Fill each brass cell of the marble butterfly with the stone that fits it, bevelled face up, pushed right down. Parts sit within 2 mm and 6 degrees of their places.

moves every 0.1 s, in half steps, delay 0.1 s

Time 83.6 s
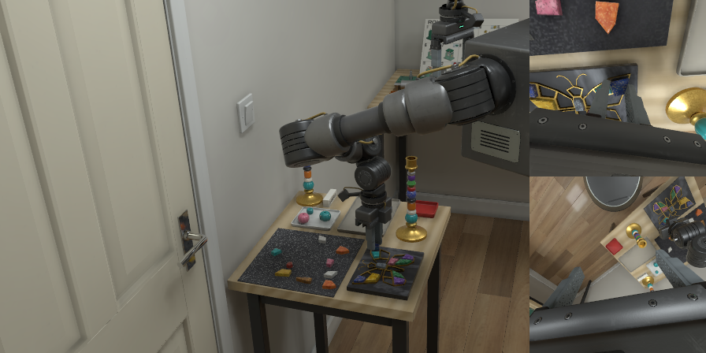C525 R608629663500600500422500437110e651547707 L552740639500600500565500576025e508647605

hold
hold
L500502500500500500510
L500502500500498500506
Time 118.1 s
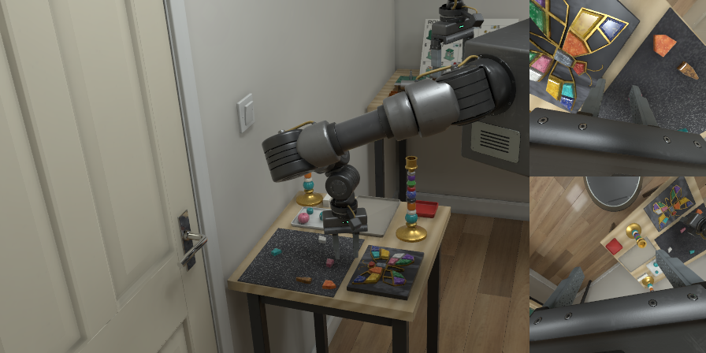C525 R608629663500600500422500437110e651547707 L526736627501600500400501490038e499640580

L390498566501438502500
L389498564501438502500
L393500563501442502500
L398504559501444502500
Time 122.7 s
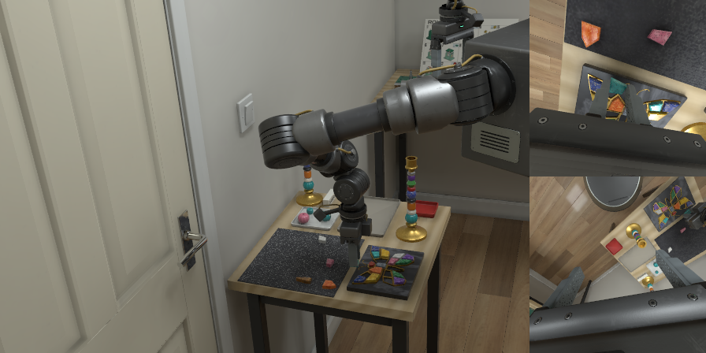C525 R608629663500600500422500437110e651547707 L540736612500600500550500586024e497634580

L529518481500544500500
L514512491500522500500
hold
L500500500
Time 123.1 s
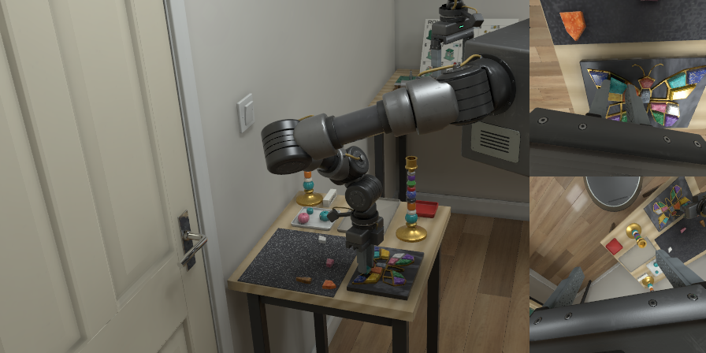C525 R608629663500600500422500437110e651547707 L542738610500600500562500578024e498637581

hold
hold
L500506500
L500514500
L500516500
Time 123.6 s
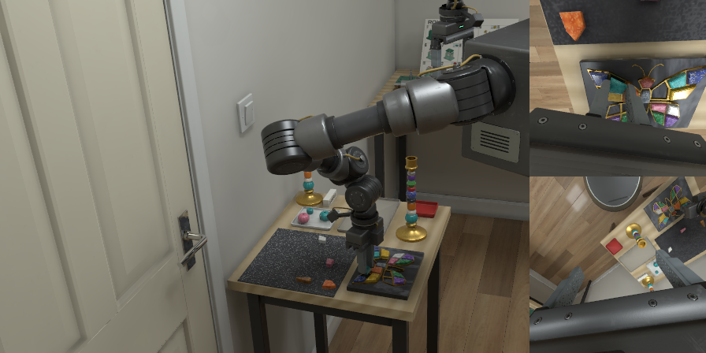C525 R608629663500600500422500437110e651547707 L542739610500600500562500578024e498638580

L500512500
hold
L500502500
hold
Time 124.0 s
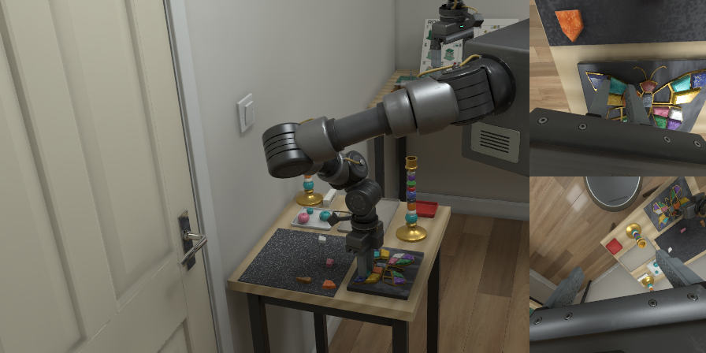C525 R608629663500600500422500437110e651547707 L542741610500600500562500578024e499639580

hold
L500500500
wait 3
L500500500500500500510
L500500500500500500506
hold
hold
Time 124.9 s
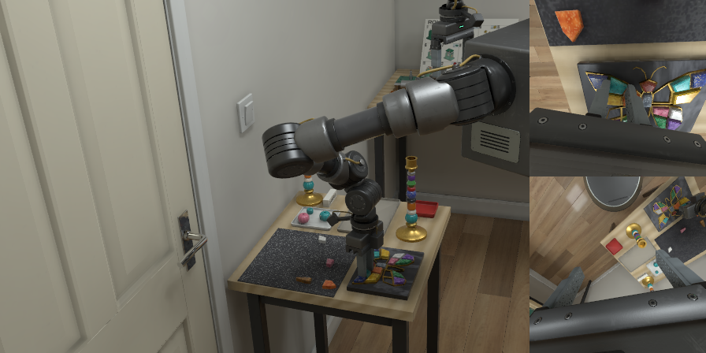C525 R608629663500600500422500437110e651547707 L542741610500600500562500578031e499639580

L500496500
L500490500
L504486505
L514490514
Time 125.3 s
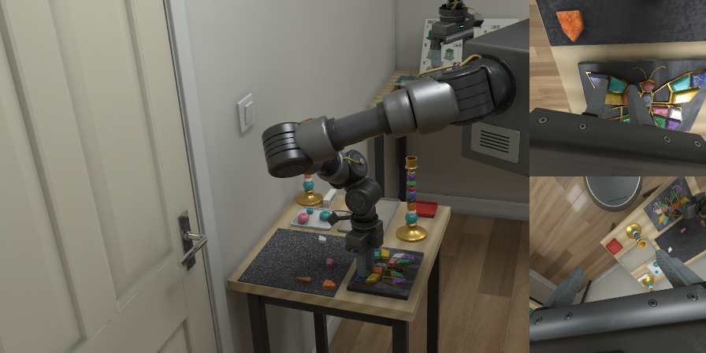C525 R608629663500600500422500437110e651547707 L542740610500600500562500579030e498638581

L518498521
L514506516
L507512508
L503512501
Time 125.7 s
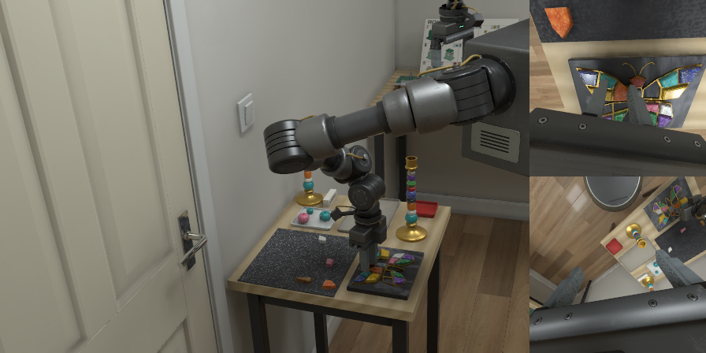C525 R608629663500600500422500437110e651547707 L545740614500600500562500579030e500640585

L500510500
hold
hold
hold
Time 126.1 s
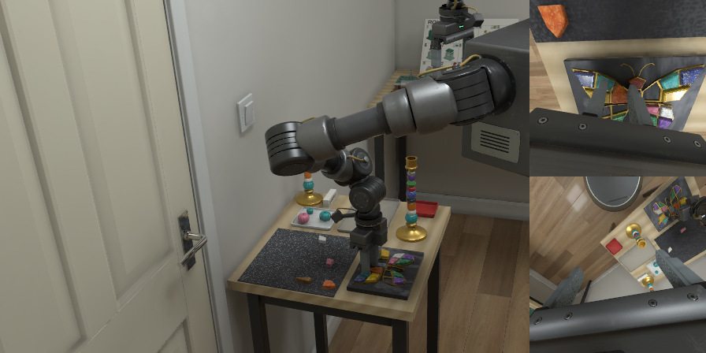C525 R608629662500600500422500437110e651547707 L545741614500600500562500578031e500640586

hold
L500490500500500500508
L498478501
L485476512
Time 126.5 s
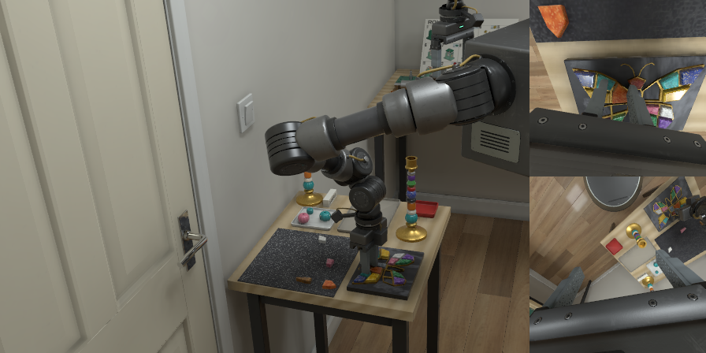C525 R608629663500600500422500437110e651547707 L545740614500600500562500578030e499639586

L470484523
L446490540
L427496551e496472506
L418502556
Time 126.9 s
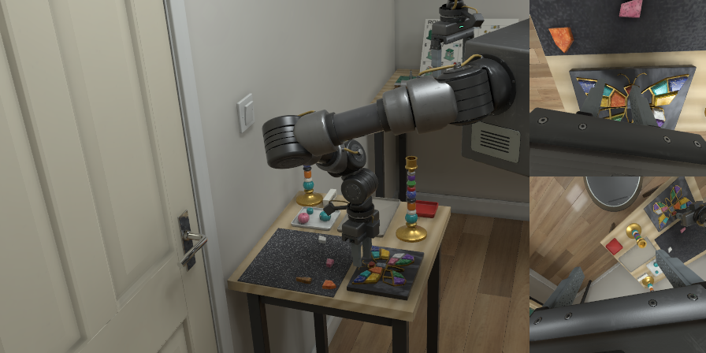C525 R608629663500600500422500437110e651547707 L537737620500600500562500578038e498634586

L422506555
L439508545
L461508528
L481506513
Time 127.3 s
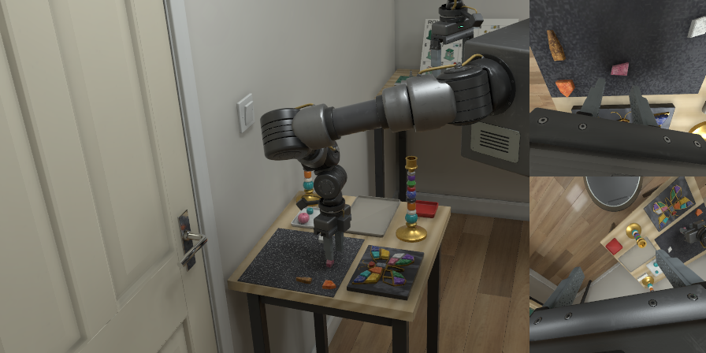C525 R607629663500600500422500437110e651547707 L522738631500600500562500578038e498632588

hold
L500500500
hold
L500502500
L500516500
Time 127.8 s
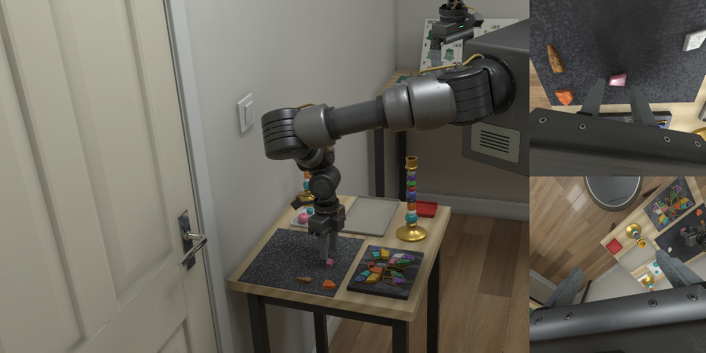C525 R608629663500600500422500437110e651547707 L521739632500600500562500578038e498632588

L500530500
L500532500
L500524500
L500512500
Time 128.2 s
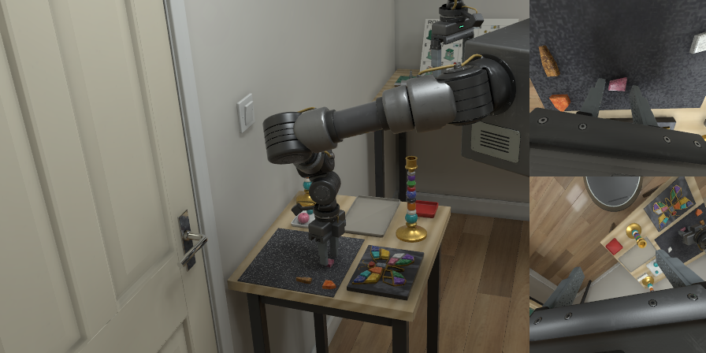C525 R608629663500600500422500437110e651547707 L520744632500600500562500578038e499636589

hold
hold
L500500500500500500481
hold
hold
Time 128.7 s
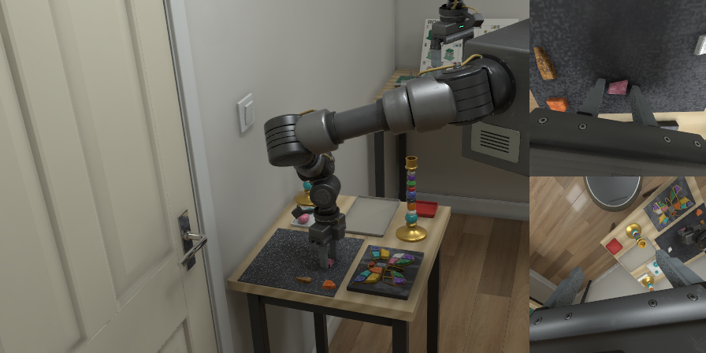C525 R608629663500600500422500437110e651547707 L520745632500600500562500578038e500637589

hold
hold
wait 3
L500484500
L502468499500502500500
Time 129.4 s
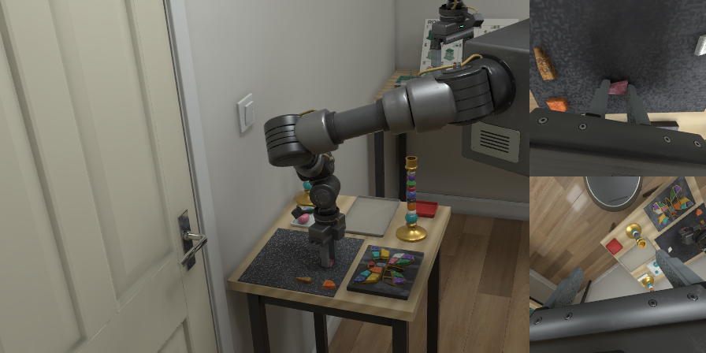C525 R608629663500600500422500437110e651547707 L520744632500600500562500578025e499636589

L508460497500514500500
L514462491498532501500
L523472486498554501500e495474504
L529484481500574500500e498480505
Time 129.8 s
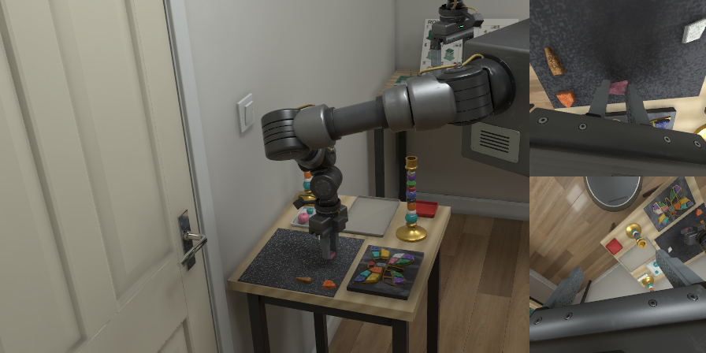C525 R608629663500600500422500437110e651547707 L522737630499600500574501567025e498631588

L537492479499588498500e500490506
L538496476499592498500e500492506
L540498475499594498500
L541498477500594500500
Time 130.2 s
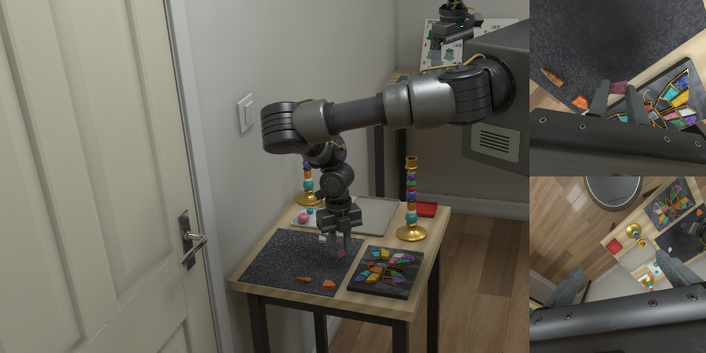C525 R608629663500600500422500437110e651547707 L530736626500600500600500508025e498629589

L541500477500594500500e504518499
L540500475499594498500e502518495
L540500475499594498500
L540500475500596500500
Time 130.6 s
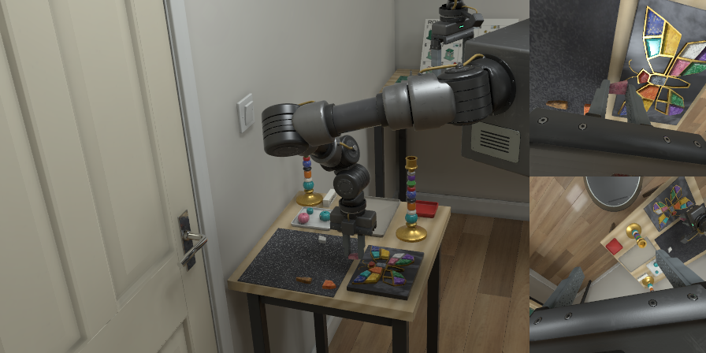C525 R608629663500600500422500437110e651547707 L539736621500600500582500443025e498631590

L540500475500596500500
L538500476500592500500e506524500
L540500475499594498500e509528501
L540500475499594498500e508520512
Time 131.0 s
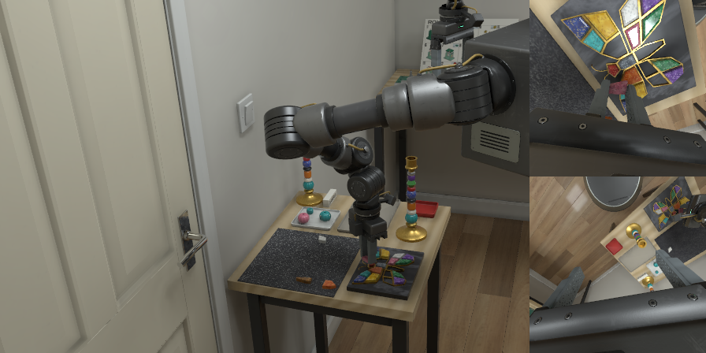C525 R608629663500600500422500437110e651547707 L547736615500600500525500403025e500636591

L537506479500588500500
L534510482500582500500
L526516484500562500500
L518516490500542500500
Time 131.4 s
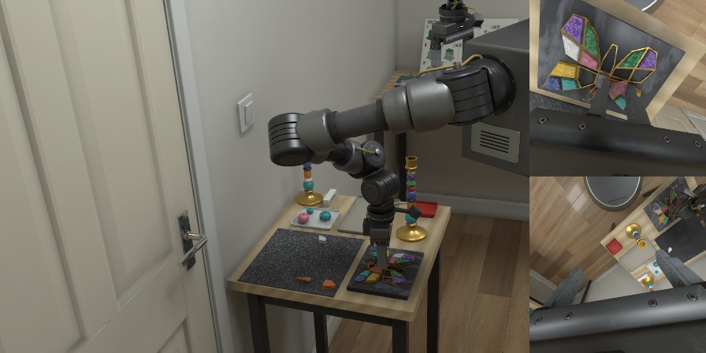C525 R608629663500600500422500437110e651547707 L555737611500600500463500407025e502640594

L509512495500522500500
hold
hold
L500498500
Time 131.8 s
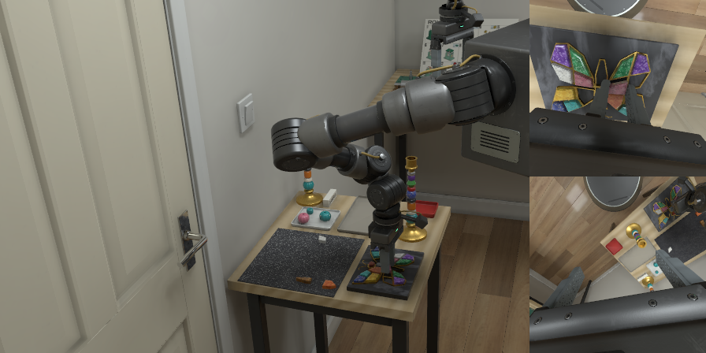C525 R608629663500600500422500437110e651547707 L556739610500600500451500413025e503642595

L500500500
L500506500
L499512498
L500512500
L502510499
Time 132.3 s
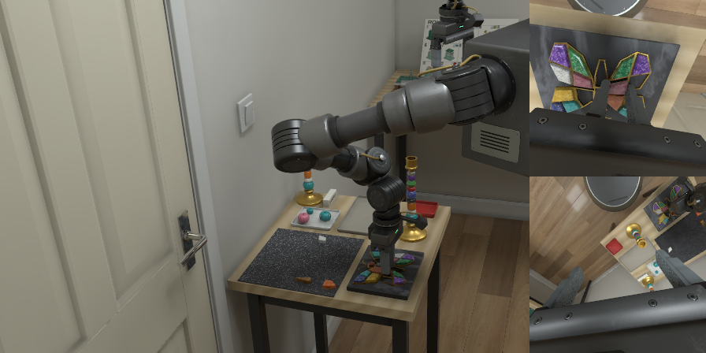C525 R608629663500600500422500437110e651547707 L556741610500600500451500413025e503643594

L502510499
L500510500
hold
L500502500
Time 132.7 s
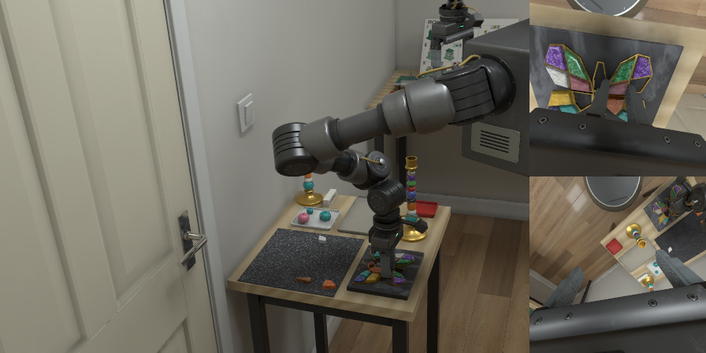C525 R608629663500600500422500437110e651547707 L556743610500600500451500413025e503644593

hold
hold
L500500500
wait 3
L500500500500500500528
hold
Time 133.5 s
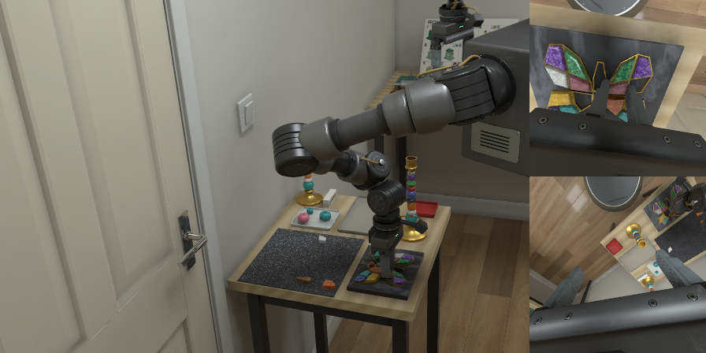C525 R608629663500600500422500437110e651547707 L556743610500600500451500413029e503644593

hold
hold
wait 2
L500496500
L500484500
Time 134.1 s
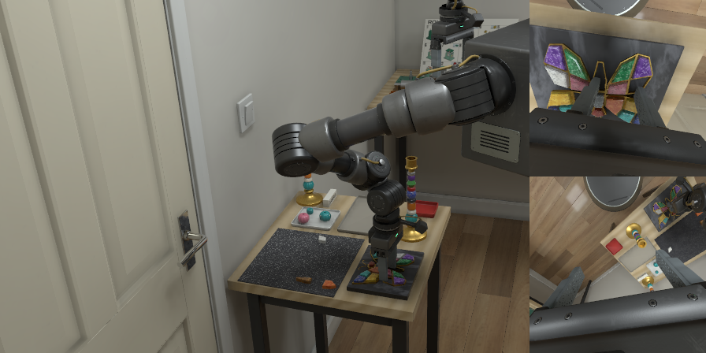C525 R608629663500600500422500437110e651547707 L556743610500600500451500413053e503644593

L494474500500494500500
L477472502500480500500
L455478503500460500500
L426486507500434500500
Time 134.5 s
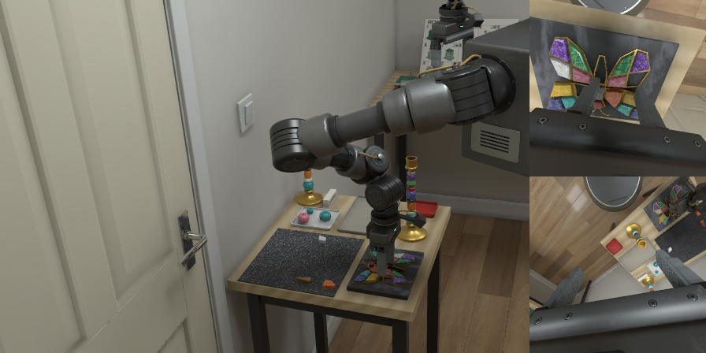C525 R608629663500600500422500437110e651547707 L553738610500600500460500408053e500639589

L406494505500414500500
L393496508500404500500
L386498508500398500500e488466434
L386498508501398502500
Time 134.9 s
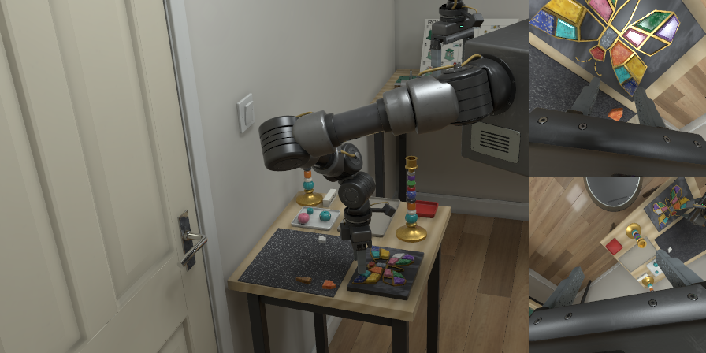C525 R607629662500600500422500437110e651547707 L532736612500600500523500403053e496631574

L390500507501400502500
L397504509500406500500
L409508506500420500500
L432510505501440502500
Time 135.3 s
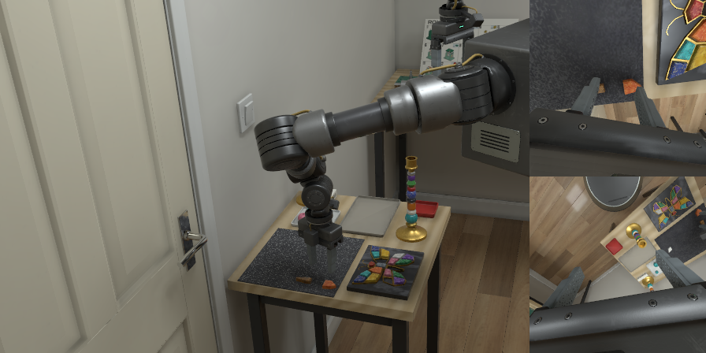C525 R608629663500600500422500438110e651547707 L510737613501600500582499442053e496629567

L459510504501462502500
L485506501
hold
hold
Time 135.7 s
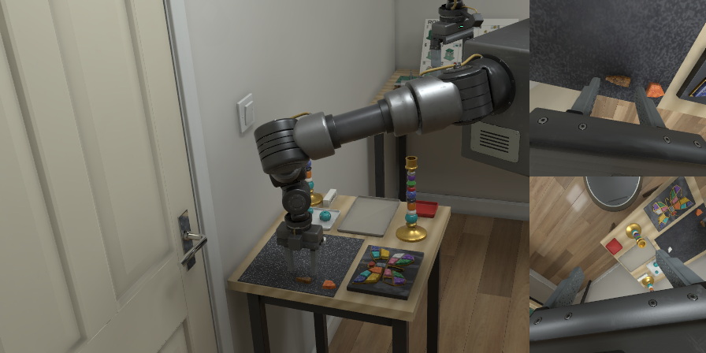C525 R607629663500600500422500437110e651547707 L502739614500600500593500463053e496630566

L500500500500500500500
hold
hold
L500514500
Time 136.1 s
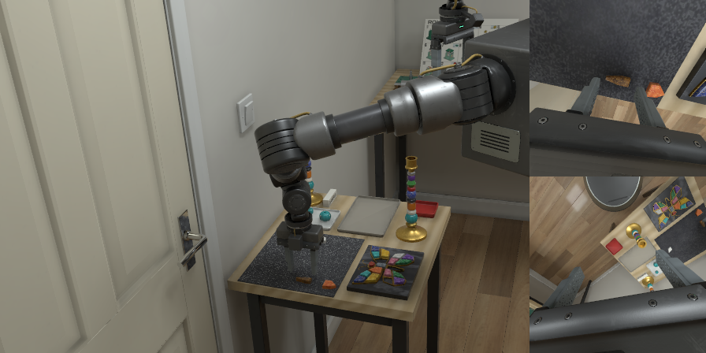C525 R608629663500600500422500437110e651547707 L502739614500600500593500463053e496630566

L500526500
L500530500500498500500
L500524500
L500514500
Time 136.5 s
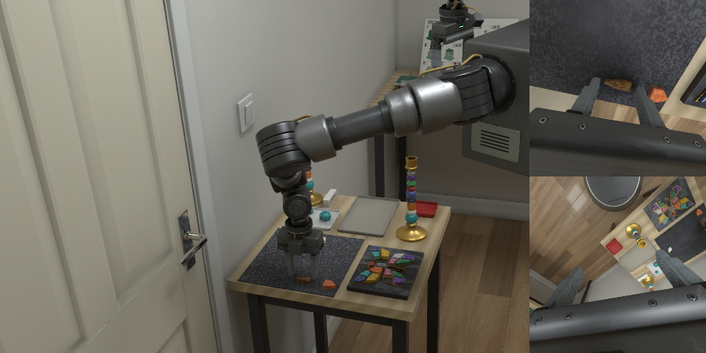C525 R608629663500600500422500437110e651547707 L502744614500600500593500464053e497634568

hold
hold
hold
hold
L500498500500500500481
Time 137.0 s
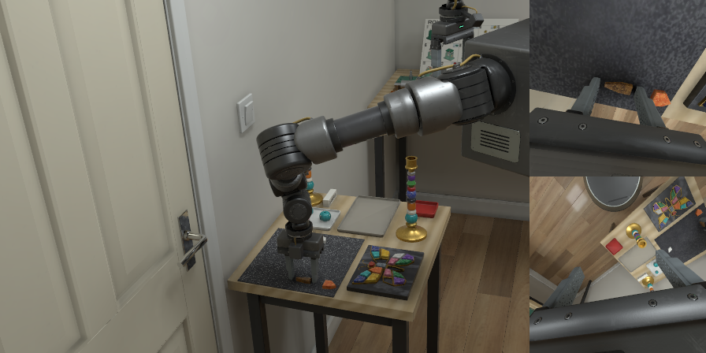C525 R608629663500600500422500437110e651547707 L502745614500600500593500464053e497634568

hold
hold
hold
hold
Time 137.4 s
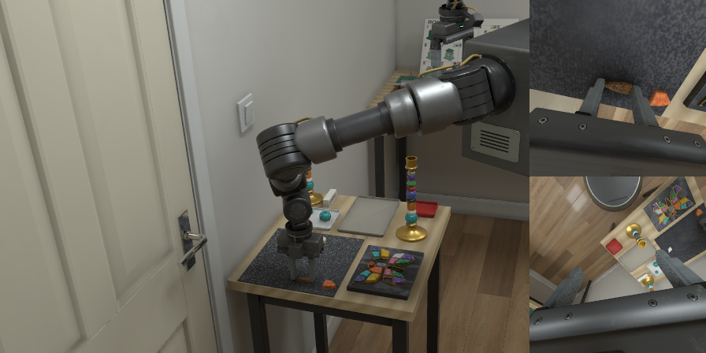C525 R608629663500600500422500437110e651547707 L502745614500600500593500464040e497634568

hold
L500484500
L502466499499498503500
L512464498499486503500e495476491
L513470502500478500500e496482495
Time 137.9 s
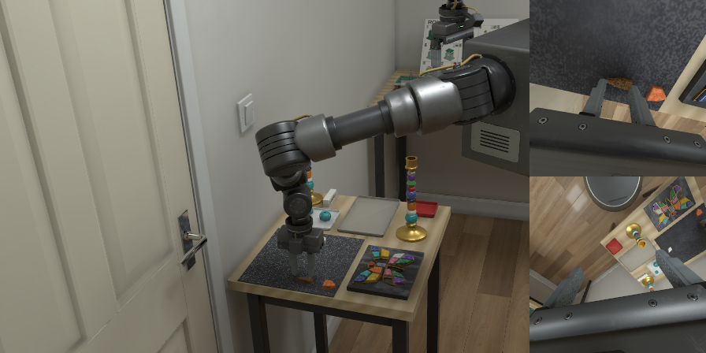C525 R608629663500600500422500437110e651547707 L503739614499600500595501468034e496631567

L509486501e498492501
L503496501
hold
L500496500500500500536
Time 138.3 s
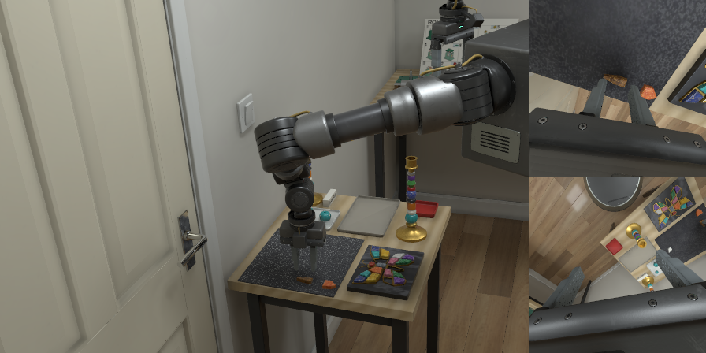C525 R608629663500600500422500437110e651547707 L504737614500600500596500473034e496630567

L500488500
L500480500
L500478500
L500484500
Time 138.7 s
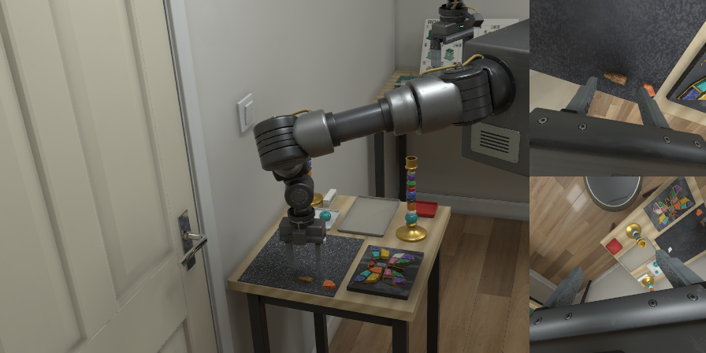C525 R608629663500600500422500437110e651547707 L504733614500600500596500473070e495628566

hold
hold
hold
L497512499500506500483
L496524499500512500500
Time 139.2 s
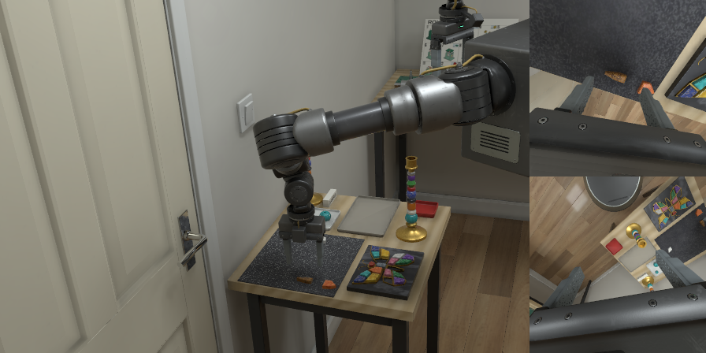C525 R608629663500600500422500437110e651547707 L503734614500600500596500472070e495628566

L496528499500516500500
L495522498500514500500
L496512499500508500500
hold
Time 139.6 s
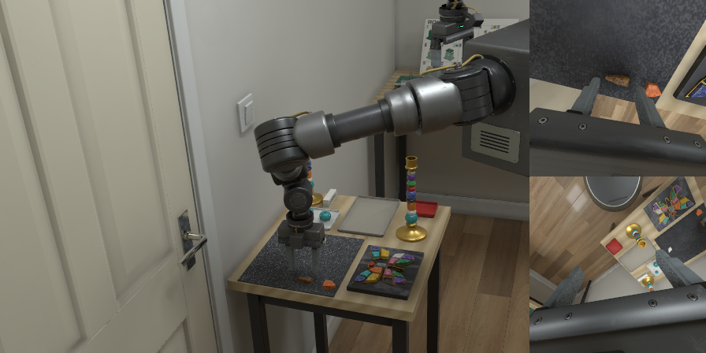C525 R607629663500600500422500437110e651547707 L502738614500600500593500464053e496630567

L502500499
hold
hold
hold
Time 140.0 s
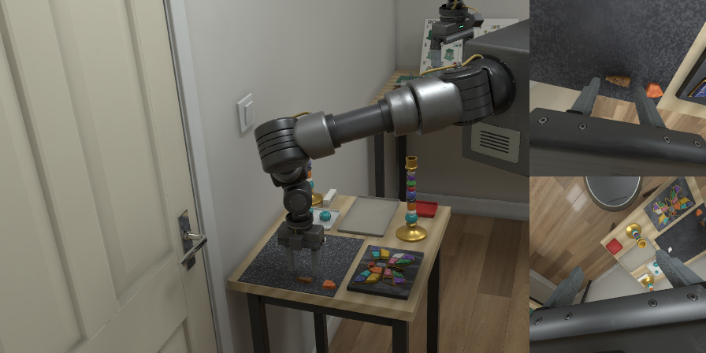C525 R608629663500600500422500437110e651547707 L502739614500600500593500463053e496630567

L500514500
L500528500
L500530500
L500524500
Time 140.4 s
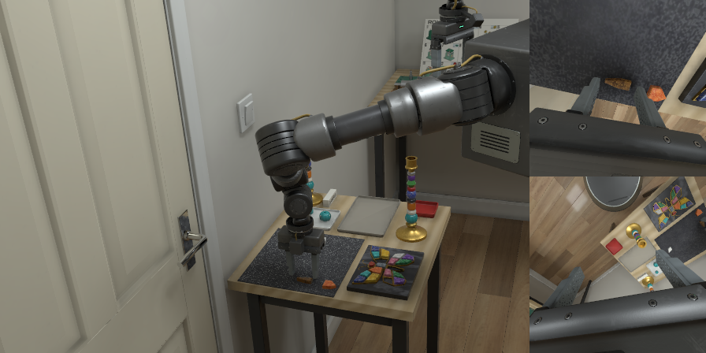C525 R608629663500600500422500437110e651547707 L502744613500600499593500463053e496633568

hold
hold
hold
hold
L500500500502500499481
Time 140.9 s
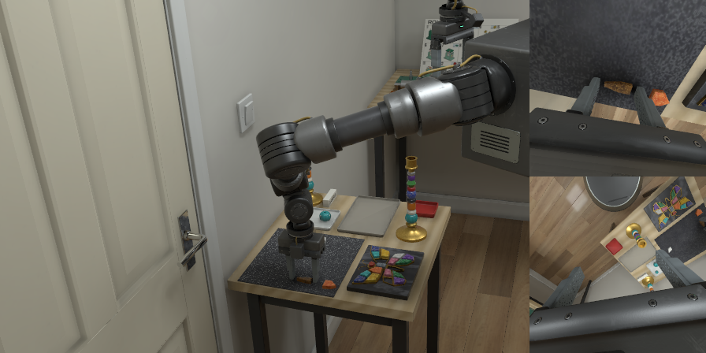C525 R608629663500600500422500437110e651547707 L502745613500600500593500463053e497634568

hold
hold
hold
hold
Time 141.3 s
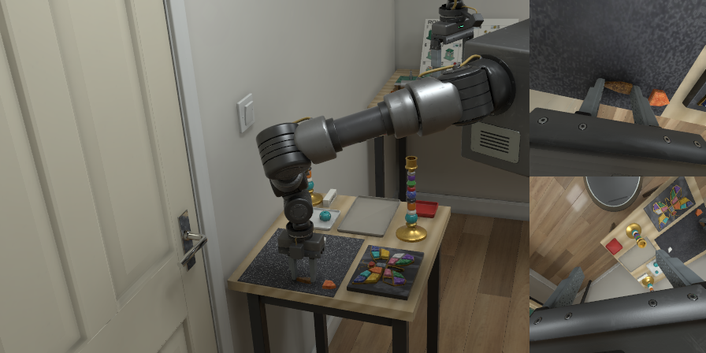C525 R608629663500600500422500437110e651547707 L502745613500600501593500463040e497634568

hold
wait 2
L500484500
L503468501500498500500
L511460500500484500500
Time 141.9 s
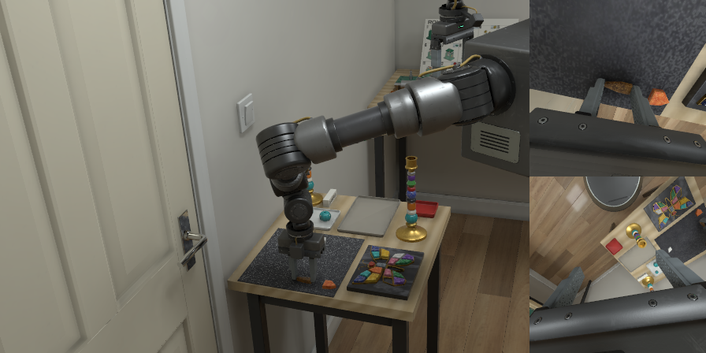C525 R607629663500600500422500437110e651547707 L502743613500600501593500463040e496632567

L522460501498468501500
L539472501498444501500
L551484501500424500500e501504504
L560494502500410500500e501508508
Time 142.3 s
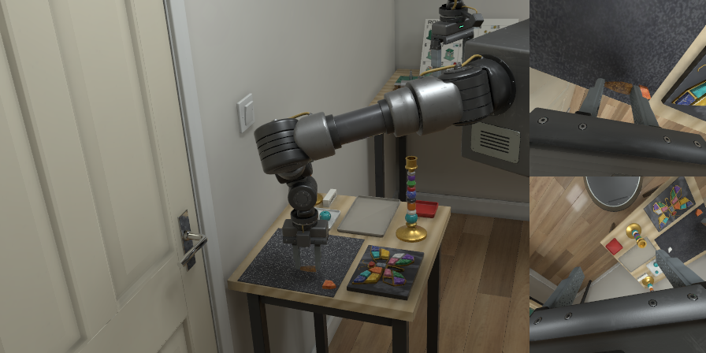C525 R608629663500600500422500437110e651547707 L510735614500600500600500502040e496631566

L565498503500404500500
L566498502500402500500
L566498500499402498500
L566500500499400498500
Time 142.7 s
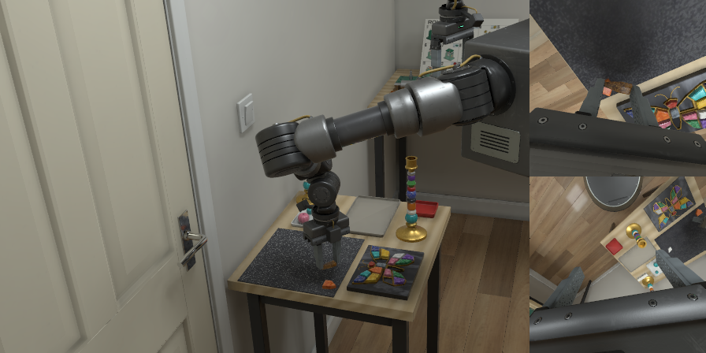C525 R608629663500600500422500437110e651547707 L522735614500600500580500560040e497635569

L568500501500400500500e505520532
L568500501500400500500
L565500503500400500500
L566500502500400500500
